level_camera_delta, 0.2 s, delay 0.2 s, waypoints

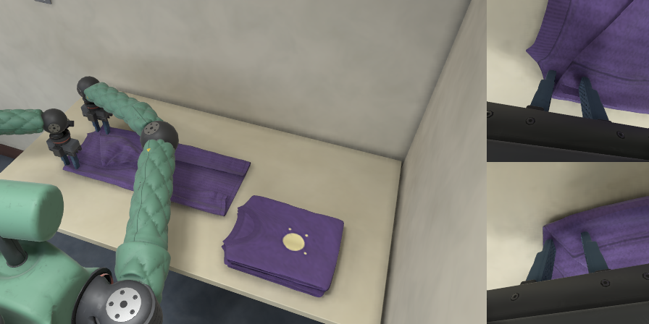R -553 1177 1353, 5 100 -2, 94 -5 -34, 37. L -623 1177 1150, 5 100 -2, 94 -5 -33, 34. Base. Camera 1192, 2 71 71, 100 -3 0

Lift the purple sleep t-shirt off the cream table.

R502503500500500500497 L501503499500500500497 B500500500
